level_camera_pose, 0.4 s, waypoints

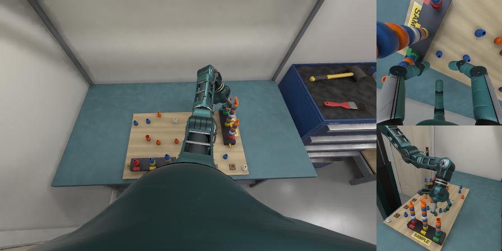R 147 685 516, 0 100 0, -100 0 -2, 46, tips 0 -31 152, 27 16 152, -27 16 152. Base. Camera 832, 0 86 51, 100 0 0
R537671379500600500400500498046t500500500i500500500m500500500 B500500500

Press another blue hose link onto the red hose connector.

R537692379500600500400500498046m501500499
